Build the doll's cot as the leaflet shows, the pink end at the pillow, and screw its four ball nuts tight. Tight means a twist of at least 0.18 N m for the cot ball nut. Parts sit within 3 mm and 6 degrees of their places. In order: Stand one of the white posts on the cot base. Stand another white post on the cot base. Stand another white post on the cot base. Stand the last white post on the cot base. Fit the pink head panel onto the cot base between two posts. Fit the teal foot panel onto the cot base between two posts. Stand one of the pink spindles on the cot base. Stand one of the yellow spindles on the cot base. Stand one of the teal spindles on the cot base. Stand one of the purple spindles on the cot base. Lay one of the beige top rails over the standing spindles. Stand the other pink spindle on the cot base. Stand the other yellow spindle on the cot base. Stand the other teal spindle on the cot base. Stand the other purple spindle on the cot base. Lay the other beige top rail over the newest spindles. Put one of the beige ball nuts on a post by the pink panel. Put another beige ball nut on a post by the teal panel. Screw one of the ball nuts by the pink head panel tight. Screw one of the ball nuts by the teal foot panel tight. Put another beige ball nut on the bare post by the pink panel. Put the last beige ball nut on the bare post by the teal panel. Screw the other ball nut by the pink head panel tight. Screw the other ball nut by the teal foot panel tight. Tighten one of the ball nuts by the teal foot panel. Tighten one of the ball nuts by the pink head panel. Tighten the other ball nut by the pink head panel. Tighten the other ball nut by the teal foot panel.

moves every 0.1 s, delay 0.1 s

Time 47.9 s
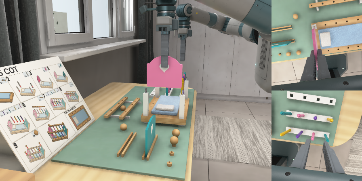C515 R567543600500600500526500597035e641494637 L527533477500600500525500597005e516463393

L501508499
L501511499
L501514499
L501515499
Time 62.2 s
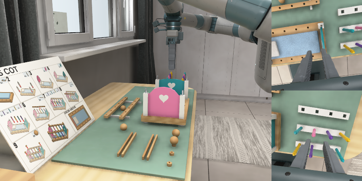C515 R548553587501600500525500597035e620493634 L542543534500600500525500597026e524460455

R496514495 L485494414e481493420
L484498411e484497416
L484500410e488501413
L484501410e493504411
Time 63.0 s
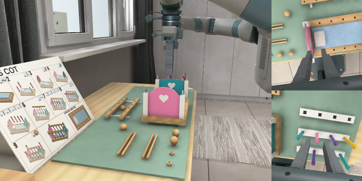C515 R546559586500600499525500597035e617495633 L532541479500600501525499597026e517457400

L483502409
L484502411
L484502414e534524416
L487503426
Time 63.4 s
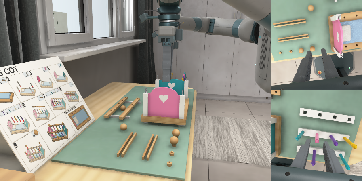C515 R546558586500600500525500597035e617495633 L526542451500600501525499597026e524463370

L491505444
L495505465
L497504482
L499502492
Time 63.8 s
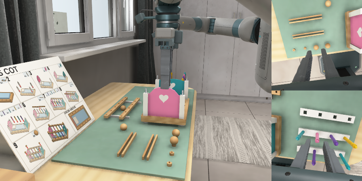C515 R546558586500600500525500597035e617495633 L523543434500600501525499597026e534469350

hold
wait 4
R501499500 L501499500
R501499501 L501499501
hold
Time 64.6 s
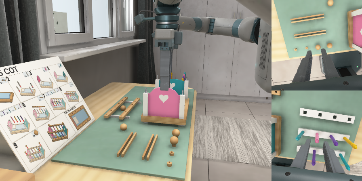C515 R546558586500600500525500597035e617495633 L523543433500600500525500597026e535470349

hold
hold
hold
R501507499
R501515499
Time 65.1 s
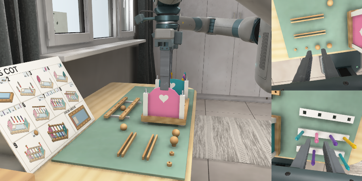C515 R546558586500600500525500597035e617495633 L523543433500600500525500597026e534470349

R501528499
R501537500
R501537499
R501530500
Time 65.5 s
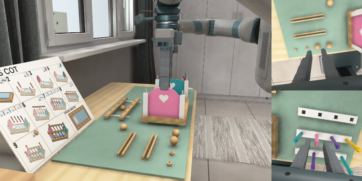C515 R546566586501600500525500597035e617498633 L523543433500600500525500597026e534470349

R501518499
R501509499
hold
R500500500500500501465
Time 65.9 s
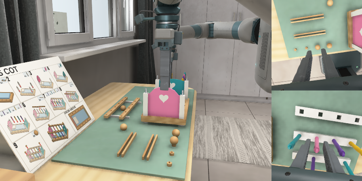C515 R546574586501600500525500597035e617501634 L523543433500600500525500597026e534470349

hold
R501499500
hold
hold
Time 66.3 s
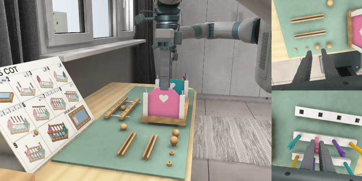C515 R546574586500600500525500597012e617501634 L523543433500600500525500597026e534470349

hold
R501490499
R501478499
R500457499
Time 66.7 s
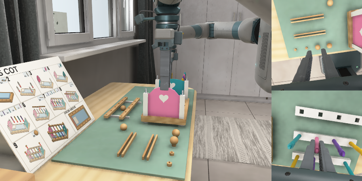C515 R546573586500600500525501597012e617501634 L523543433500600500525500597026e534470349

R500439499
R498427494e492469496
R496425486e482467492
R490439467e467470487
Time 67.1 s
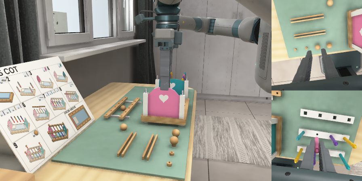C515 R546554585499600499525501597012e617495633 L523543433500600500525500597026e534470349

R483458448e452475481
R477477432e438479473
R473490423
R472496419
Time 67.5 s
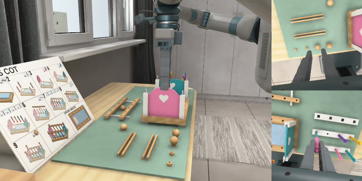C515 R540541569500600500525500597012e604486628 L523543433500600500525500597026e534470349

R472499417
R472500416e431490450
R472501416e433488443
R471501416
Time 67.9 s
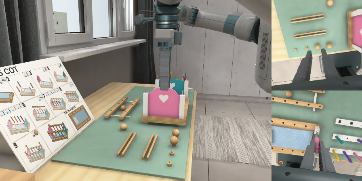C515 R531541543500600500525500597012e581482614 L523543433500600500525500597026e534470349

R471501416
R471501416
R472503418
R475513425e457504435
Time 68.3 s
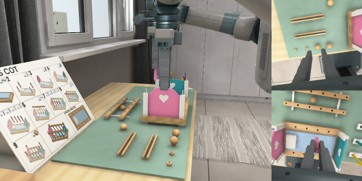C515 R521541516501600500525500597012e561479594 L523543433500600500525500597026e534470349

R478527435e465511443
R485544455e474525460
R491555474e483533478
R496552490
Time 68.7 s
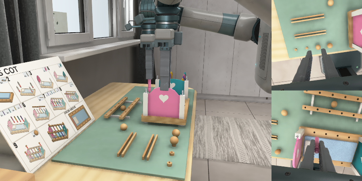C515 R514551496501600500525499597012e549482575 L523543433500600500525500597026e534470349

R499542498
R501526500
hold
hold
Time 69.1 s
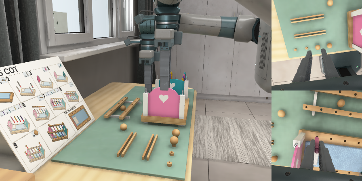C515 R514564494500600500525500597012e547490573 L523543433500600500525500597026e534470349

hold
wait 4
R501499502
hold
hold
